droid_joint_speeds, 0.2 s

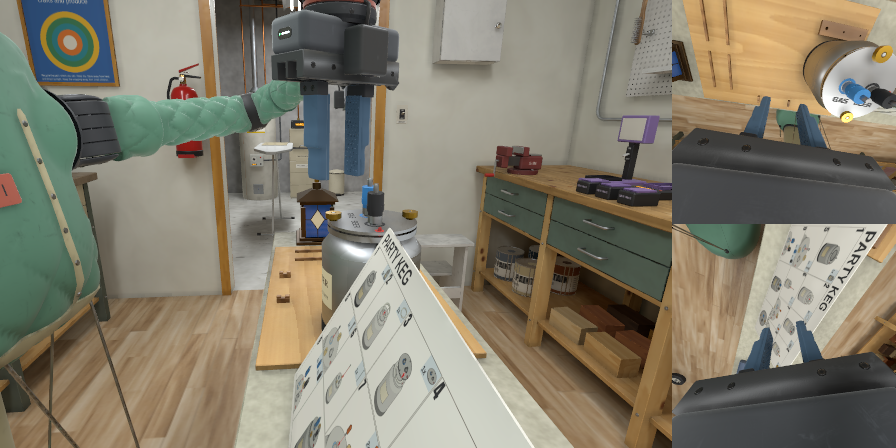R joints 145 38 -130 123 -54 70 112, 592 -135 1144, -1 0 -100, 75 67 0, 34. L joints 99 69 -79 120 103 -105 -123, 619 368 1127, 0 -1 -100, 6 -100 1, 38. Torso joints 606. Base. Camera 598 -498 1189, -2 96 -27, 100 2 1

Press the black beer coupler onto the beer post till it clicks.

[0.03, 0.01, 0.02, -0.03, 0.04, 0.05, -0.03, 0.69, 0.23, 0.37, -0.14, -0.12, 0.05, -0.14, -0.48, 0.60, -0.034, 0.000, 0.000, 0.00]
